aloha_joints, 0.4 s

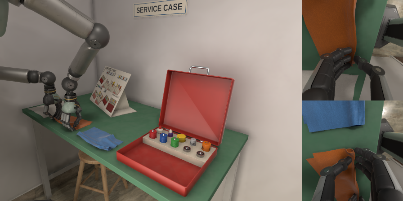R joints 62 21 -119 94 -53 -27 -22, 334 -95 18, -4 0 -100, -100 -4 4, 6, tips 0 -10 143, 23 13 147, 0 14 147, -23 14 147. L joints -13 10 -27 102 -24 -85 55, 319 88 26, 1 1 -100, -100 -4 -1, 5, tips 0 12 144, 23 -11 146, 0 -11 146, -23 -11 146. Torso joints 924. Base. Camera -116 -1008 481, 74 60 -31, 64 -77 2
[-0.218, 0.169, -0.476, 1.773, -0.417, -1.485, 0.954, 0.04, 0.000, 0.012, 0.144, 0.023, -0.011, 0.146, 0.000, -0.011, 0.146, -0.023, -0.011, 0.146, 1.077, 0.362, -2.080, 1.642, -0.918, -0.469, -0.379, 0.05, 0.000, -0.010, 0.143, 0.023, 0.013, 0.147, 0.000, 0.014, 0.147, -0.023, 0.014, 0.147, 0.924, 0.000, 0.000, 0.000]

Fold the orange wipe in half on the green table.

[-0.224, 0.174, -0.482, 1.780, -0.414, -1.484, 0.958, 0.11, 0.000, 0.016, 0.145, 0.023, -0.015, 0.147, 0.000, -0.015, 0.146, -0.023, -0.015, 0.147, 1.076, 0.360, -2.080, 1.634, -0.915, -0.465, -0.383, 0.22, 0.000, -0.028, 0.146, 0.023, 0.016, 0.147, 0.000, 0.017, 0.147, -0.023, 0.017, 0.147, 0.923, 0.000, 0.000, 0.000]
